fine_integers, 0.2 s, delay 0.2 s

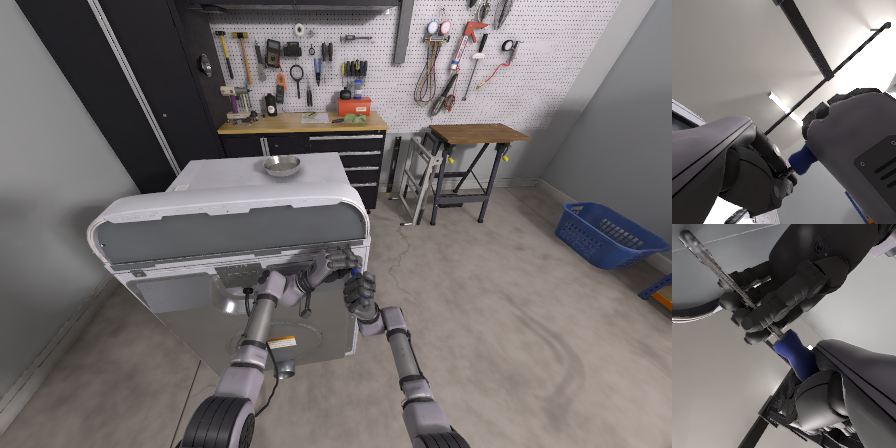R 559 -87 965, -6 -42 90, -3 91 42, 0, tips 19 62 109, 22 41 65, 5 37 65, -11 35 62, -27 38 55. L 638 -57 905, 18 -98 -3, 0 3 -100, 0, tips 14 -47 122, 21 -51 125, 5 -47 124, -11 -48 123, -30 -54 109. Base. Head 0 40. Camera 244 0 1385, 76 0 -64, 0 -100 0
55946,-8723,96545,4357,-680,132,0,1935,6246,10886,2150,4067,6547,500,3665,6489,-1095,3521,6197,-2718,3788,5506,63801,-5674,90466,-1904,21618,-20931,0,1377,-4670,12155,2071,-5052,12494,500,-4728,12424,-1081,-4791,12259,-2960,-5438,10927,0,0,0,8,6983

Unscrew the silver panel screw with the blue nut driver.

55486,-4547,97228,-2608,-2125,224,0,2483,8196,9220,2141,4158,5922,500,3903,5934,-1090,3833,5762,-2763,3920,5454,64140,-4893,90636,-1980,21590,-20914,21,2100,-8162,9856,1855,-2767,11232,500,-3805,11778,-984,-4111,11911,-2960,-5238,10827,-2,-1,-4,14,6985
